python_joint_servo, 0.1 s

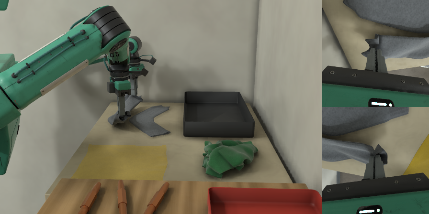R joints 120 -11 -112 82 -55 70 73, 490 189 879, 1 -1 -100, 13 -99 1, 2. L joints 81 65 -67 92 86 -104 -14, 589 472 877, 1 0 -100, -64 -77 -1, 2. Torso joints 455. Base. Camera 304 -1159 1290, 23 93 -28, 97 -24 -1
right.servo_j([2.100, -0.193, -1.962, 1.427, -0.957, 1.225, 1.273])
right.gripper.move(0.002)
left.servo_j([1.411, 1.140, -1.167, 1.611, 1.503, -1.821, -0.248])
left.gripper.move(0.002)
torso.move(0.455)
base.move(0.000, 0.000, 0.000)

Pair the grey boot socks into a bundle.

right.servo_j([2.085, -0.173, -1.960, 1.354, -0.955, 1.277, 1.190])
right.gripper.move(0.000)
left.servo_j([1.447, 1.066, -1.161, 1.523, 1.486, -1.861, -0.258])
left.gripper.move(0.005)
